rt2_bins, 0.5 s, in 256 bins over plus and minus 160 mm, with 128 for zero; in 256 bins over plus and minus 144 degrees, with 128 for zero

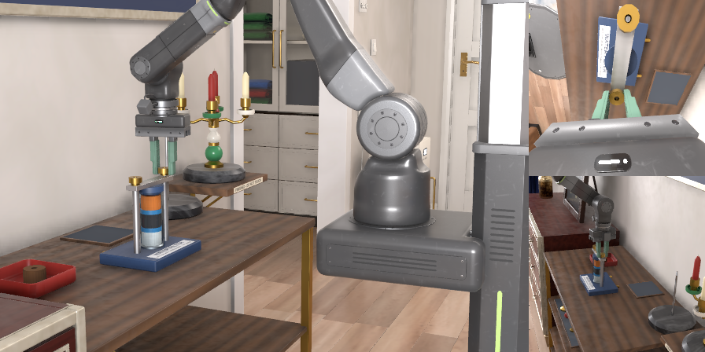R 591 -20 186, 0 0 -100, 98 20 -1, 25. Base. Camera -297 1435 476, 40 -90 -18, -91 -41 0

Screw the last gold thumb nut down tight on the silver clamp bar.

0 128 128 128 128 128 75 255 128 128 128
